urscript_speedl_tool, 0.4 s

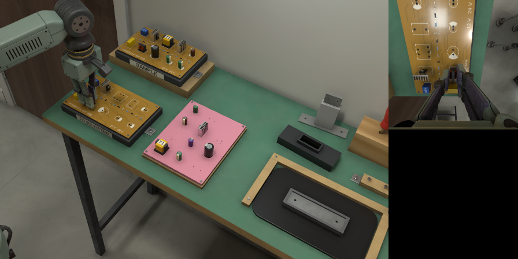R -242 811 821, 0 100 0, -54 0 -84, 14. Camera 1728, 3 75 66, 100 -4 0

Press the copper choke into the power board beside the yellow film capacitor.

speedl(in_tool([0.000, 0.001, 0.026, 0.00, 0.00, 0.00]), a=5)
rq_move(241)
